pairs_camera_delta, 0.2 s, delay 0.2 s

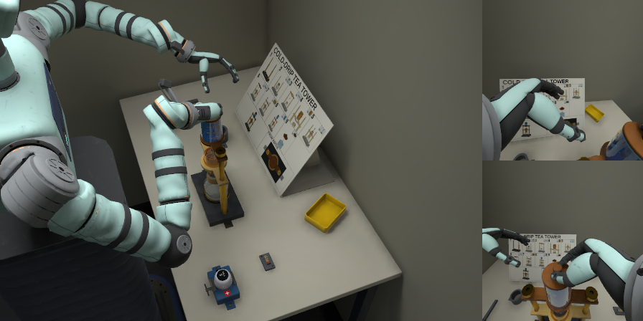R -80 -128 1295, -2 -7 100, 100 -5 2, 5, tips 13 27 104, 13 52 105, 5 38 53. L -55 -211 1385, 40 92 4, -86 39 -33, 77, tips 13 5 104, 18 -84 105, 3 -84 105. Base. Camera 2012, -1 -67 -75

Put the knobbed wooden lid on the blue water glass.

R: position x=+1 y=+2 z=+3 rotation rx=-0.5 ry=+0.2 rz=-0.1 grip=+3 thumb thumb_x=+1 thumb_y=-3 thumb_z=+0 index index_x=+0 index_y=+3 index_z=+0 middle middle_x=+0 middle_y=+0 middle_z=+0 | L: position x=+0 y=+0 z=+0 rotation rx=+0.1 ry=+0.0 rz=+0.0 grip=+1 thumb thumb_x=+0 thumb_y=+1 thumb_z=+0 index index_x=+0 index_y=+0 index_z=+0 middle middle_x=+0 middle_y=+0 middle_z=+0
